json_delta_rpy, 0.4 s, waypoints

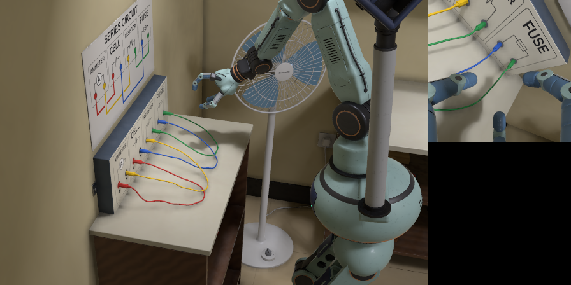R 498 -194 179, 75 0 -66, 24 -93 27, 65, tips 0 -40 144, 36 20 144, -36 20 143. Base. Camera 86 1525 1122, 18 -82 -54, -97 -22 2

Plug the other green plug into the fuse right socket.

{"arm": {"position": {"x": -14.1, "y": 8.2, "z": 15.4}, "rotation": {"roll": 0.5, "pitch": 0.9, "yaw": 0.0}, "grip": 0.47, "thumb": {"thumb_x": 0.0, "thumb_y": -1.2, "thumb_z": -0.3}, "index": {"index_x": 0.4, "index_y": 0.1, "index_z": 0.1}, "middle": {"middle_x": -0.1, "middle_y": 0.1, "middle_z": 0.1}}, "base": {"forward": 0.2, "left": 0.0, "turn_left": 0.0}}
